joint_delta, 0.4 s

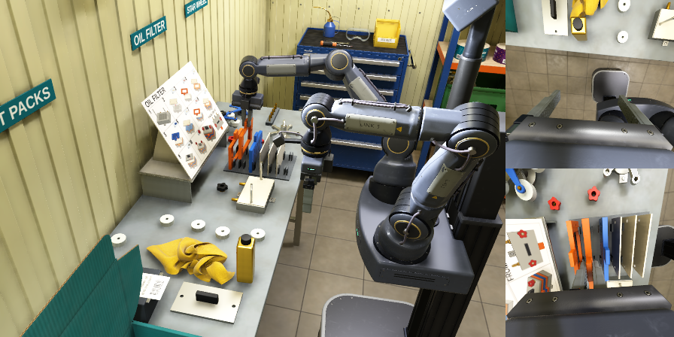R joints 12 45 21 53 -35 84 -80, 614 -300 175, 4 0 -100, -100 7 -4, 10. L joints -22 -6 -14 100 -21 88 5, 341 280 291, 0 0 -100, -6 -100 0, 110. Torso joints 511. Base. Camera 337 1165 918, 14 -83 -54, -98 -18 2

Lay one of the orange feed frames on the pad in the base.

R479343507697471344597490 L500501500500500500500500 B500500500
